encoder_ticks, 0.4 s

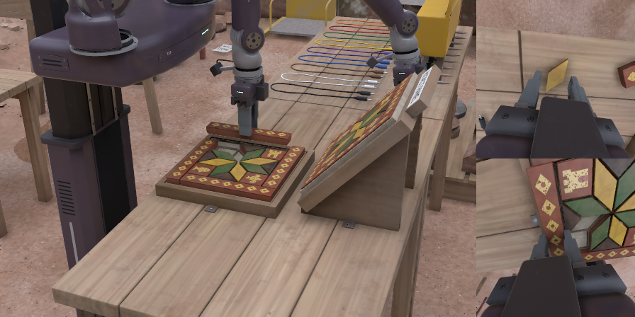R joints -59 67 -8 119 13 2 46, 238 108 79, -1 0 -100, 0 -100 0, 31. L joints 26 76 22 37 9 36 -38, 574 415 57, 18 -2 -98, -10 -100 0, 50. Torso joints 857. Base. Camera 767 -1190 711, -35 82 -45, 92 38 -3
1378,2813,1959,3399,2198,2070,2567,31,2342,2911,2295,2470,2152,2463,1613,50,857,0,0,2048

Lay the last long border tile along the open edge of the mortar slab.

1381,2824,2007,3356,2209,2050,2553,20,2342,2974,2270,2430,2161,2465,1607,50,857,0,0,2048
